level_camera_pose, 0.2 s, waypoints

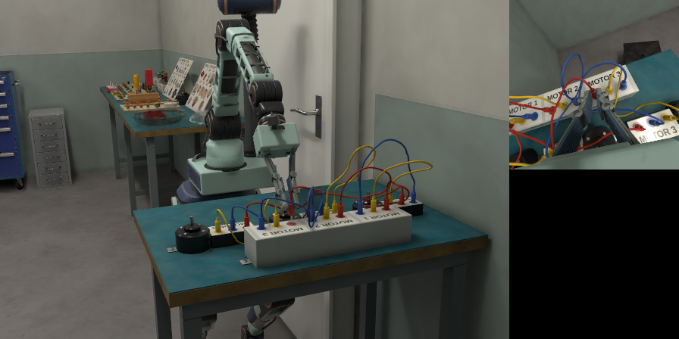R 68 395 1183, 16 79 -59, -97 0 -25, 11. Base. Camera 1333, -1 26 97, 100 2 0
R517599546516579441403500475011 B500500500

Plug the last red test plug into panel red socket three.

R517600546516579440403501475000
